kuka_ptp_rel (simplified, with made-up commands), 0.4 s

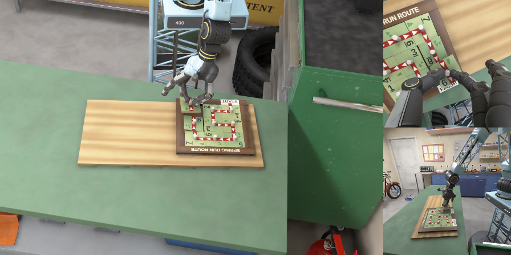R joints -17 21 -18 127 -16 25 135, 601 -51 94, 15 -23 -96, -51 -85 12, 8, tips 0 -16 175, 30 96 176, 0 15 177, -30 96 176. Torso joints 549. Base. Camera 1871 -282 1320, -67 13 -73, 11 99 7

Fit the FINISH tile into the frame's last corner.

PTP_REL {A1 -3.65, A2 1.34, A3 -2.05, A4 0.23, A5 -0.31, A6 0.28, A7 6.41}
GRIP(0.0)
